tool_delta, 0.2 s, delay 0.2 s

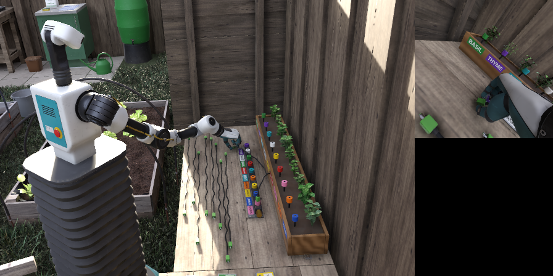R 78 1046 1875, 18 98 13, 94 -21 28, 11, tips 15 29 124, 15 65 125, 7 44 75, -10 40 66, -21 39 60. Base. Camera 1066, -3 47 88, 100 6 0

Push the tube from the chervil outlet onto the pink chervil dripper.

R499501502500503502501t500500501i499500500m500500500r500500500l500499501 B500500500
